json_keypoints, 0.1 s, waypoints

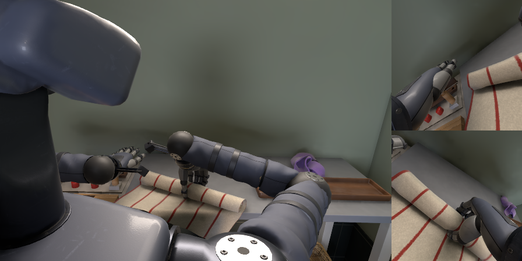R 540 -100 881, 0 0 -100, 98 -21 0, 37, tips 17 18 125, 20 71 126, 4 69 126, -13 67 122, -27 65 110. L 559 102 898, 47 4 -88, -88 -8 -47, 30, tips 55 -104 75, 27 -144 97, 4 -153 102, -17 -145 97, -39 -120 88. Base. Camera -140 -194 1320, 94 11 -33, 12 -99 2
{"right": {"points": [540.0, -100.4, 1000.7, 512.5, -94.5, 880.7, 567.8, -106.2, 880.7], "thumb": [16.7, 18.2, 124.7], "index": [20.4, 70.8, 125.7], "middle": [3.8, 68.9, 125.5], "ring": [-12.9, 67.0, 122.4], "little": [-27.4, 65.3, 109.7]}, "left": {"points": [502.8, 96.9, 1003.8, 536.7, 99.9, 886.1, 580.7, 103.7, 909.4], "thumb": [55.3, -103.6, 74.5], "index": [27.1, -143.6, 96.9], "middle": [4.1, -153.4, 101.9], "ring": [-17.5, -144.9, 97.4], "little": [-39.4, -120.4, 88.5]}, "base": [0.0, 0.0, 0.000]}

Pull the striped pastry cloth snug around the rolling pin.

{"right": {"points": [544.9, -99.9, 1010.7, 524.4, -95.3, 890.7, 565.8, -104.2, 890.8], "thumb": [16.5, 39.2, 119.7], "index": [20.5, 58.7, 122.7], "middle": [4.3, 62.7, 123.9], "ring": [-12.6, 61.9, 120.8], "little": [-27.2, 65.7, 109.6]}, "left": {"points": [502.6, 97.7, 1004.5, 536.7, 100.7, 886.8, 580.3, 104.5, 910.0], "thumb": [55.8, -103.8, 74.7], "middle": [4.1, -153.4, 101.8], "little": [-39.4, -122.8, 85.1]}}
